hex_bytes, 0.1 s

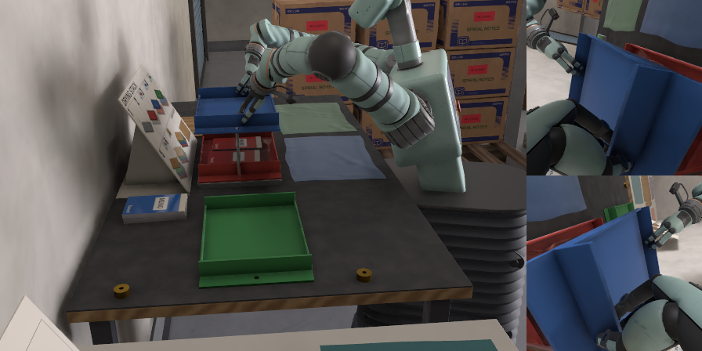R -82 448 1725, -51 86 -3, 6 0 -100, 0, tips 12 32 104, 18 45 105, 1 45 105. L -64 447 1431, -51 86 -3, 6 0 -100, 0, tips 12 -32 104, 18 -44 106, 1 -45 105. Base. Camera 1444, -1 39 92, 100 3 0

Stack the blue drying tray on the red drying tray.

8097FE812800800800FFF8008008008008008008008008008107FC813800800800FFF7F4803803800800800800800800800800800
